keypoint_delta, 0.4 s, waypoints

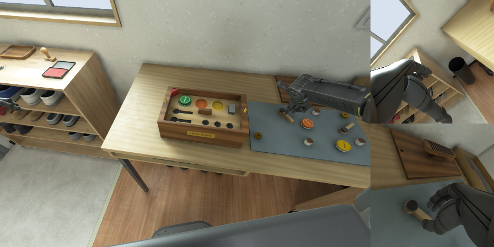R 468 569 474, -7 100 -3, 90 8 43, 23, tips 13 21 104, 20 57 105, 5 58 105, -8 34 55, -18 33 50. L -540 404 297, 0 100 0, -11 0 -99, 81, tips 13 10 103, 18 -89 104, 3 -90 105, -11 -90 102, -24 -88 86. Base. Head -9 54. Camera 1495, 0 81 58, 100 0 0

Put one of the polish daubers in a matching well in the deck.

R503504500497501501506501503t500499500i500500500m500500500r500500499l500500500 L500500500500500500500500500 B500500500 E501500
